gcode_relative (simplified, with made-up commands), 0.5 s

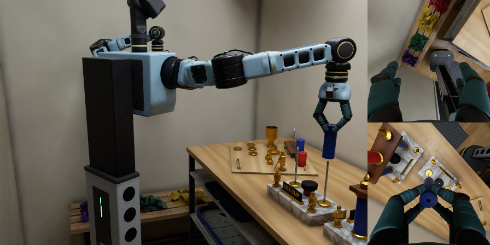R 169 -712 282, 0 0 -100, -20 98 0, 6, tips 19 -12 130, 19 11 130, -19 12 130, -19 -12 130. L 369 240 343, 0 0 -100, 0 -100 0, 112, tips 19 66 131, 19 -66 131, -19 -66 131, -19 66 131. Base. Camera -836 -1069 534, 71 67 -23, 68 -73 -1

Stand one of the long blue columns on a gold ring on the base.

T1 G91 G1 X0.4 Y0.6 Z-15.3 A-0.5 B-0.2 C0.0 S0.0
